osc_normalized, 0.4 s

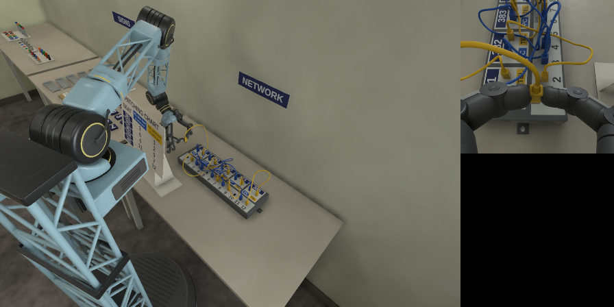R 623 39 155, -23 -74 -63, -94 35 -6, 8, tips 0 -18 157, 30 95 176, 0 13 159, -30 103 173. Base. Camera -250 -558 1050, 68 26 -69, 41 -91 6

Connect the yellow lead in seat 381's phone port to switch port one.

[-0.108, -0.102, -0.385, -0.021, 0.036, -0.017, 1.00, 0.000, 0.000, 0.000, 0.000, 0.000, 0.000, 0.000, 0.000, 0.000, 0.000, 0.000, 0.000, 0.000, 0.000, 0.000]
